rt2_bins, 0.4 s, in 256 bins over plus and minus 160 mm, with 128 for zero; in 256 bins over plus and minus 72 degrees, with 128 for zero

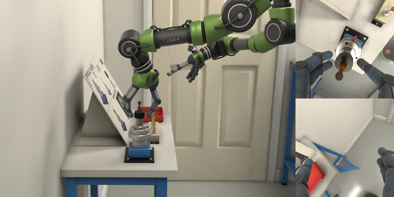R 377 -495 139, 58 -35 -74, -75 -57 -32, 126, tips 0 -75 146, 12 74 147, -12 74 147. L 628 69 156, 17 3 -99, -96 -21 -17, 49, tips 0 34 146, 12 -32 147, -12 -32 147. Base. Camera 789 1486 626, -13 -95 -28, -99 13 0

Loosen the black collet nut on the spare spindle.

0 128 128 128 128 128 128 0 128 128 128 128 128 128 128 128 128 128 128 128 129 127 129 208 128 117 128 128 139 128 128 139 128 128 128 128
